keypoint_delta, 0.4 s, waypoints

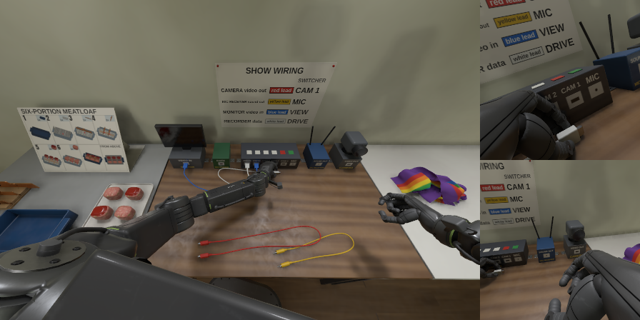R 388 431 191, -59 76 29, 48 4 87, 10, tips 15 23 91, 15 56 92, 5 36 62, -8 34 55, -18 33 50. L 166 621 459, 48 83 29, -10 38 -92, 10, tips 14 -25 104, 20 -50 105, 6 -46 105, -8 -34 55, -18 -33 50. Base. Camera 637, 0 76 65, 100 0 0

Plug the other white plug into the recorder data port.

R500500501499500500499500500t501499500i500500500m500500500r500500500l500500500 L499501502502497508500504489t505462479i496519491m498518489r500500498l501500498 B499500500
